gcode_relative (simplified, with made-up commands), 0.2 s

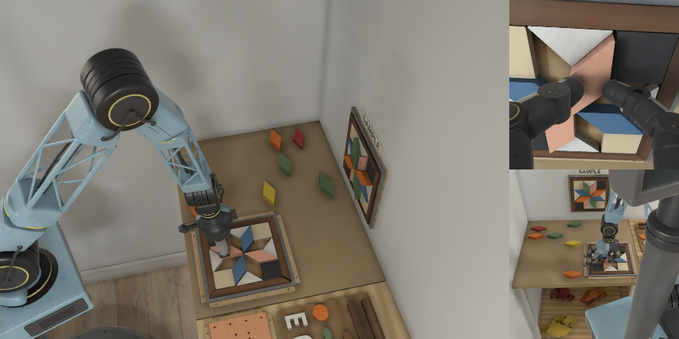R 567 -30 54, 13 -5 -99, 33 94 0, 16, tips 0 -22 176, 30 117 164, 0 18 179, -30 112 167. Base. Camera 255 -829 1376, 31 58 -76, 86 -51 -4

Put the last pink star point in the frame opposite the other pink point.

G91 G1 X0.0 Y0.7 Z-3.6 A0.0 B0.0 C0.0 S1.4
